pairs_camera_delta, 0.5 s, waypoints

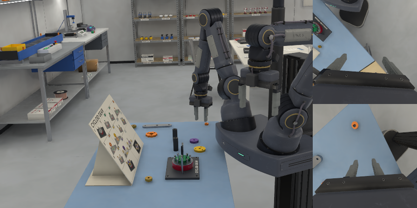R 234 76 2095, 5 95 29, 84 12 -53, 42. L 317 11 1248, 5 95 30, 64 20 -74, 110. Base. Camera 775, -5 -95 -29

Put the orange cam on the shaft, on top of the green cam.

R: position x=+46 y=+1 z=+117 rotation rx=+0.5 ry=+11.1 rz=+3.5 | L: position x=+0 y=+0 z=+1 | base forward=+0 left=+0 turn_left=+0.0
